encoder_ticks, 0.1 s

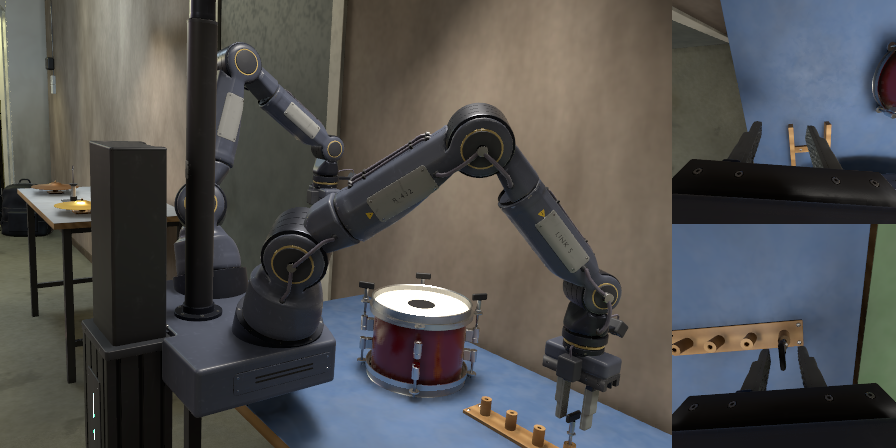R joints 40 39 -1 86 -20 43 -28, 418 -521 93, 1 0 -100, 0 -100 0, 33. L joints -24 20 -27 107 -13 54 -4, 421 240 252, -1 0 -100, -18 -98 0, 55. Torso joints 594. Base. Camera -455 -999 575, 58 79 -19, 81 -59 6
2509,2495,2036,3022,1816,2536,1733,33,1778,2281,1736,3270,1895,2667,1998,55,594,0,0,2048

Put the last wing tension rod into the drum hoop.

2508,2495,2036,3022,1816,2536,1733,3,1778,2281,1736,3270,1895,2667,1998,55,594,0,0,2048
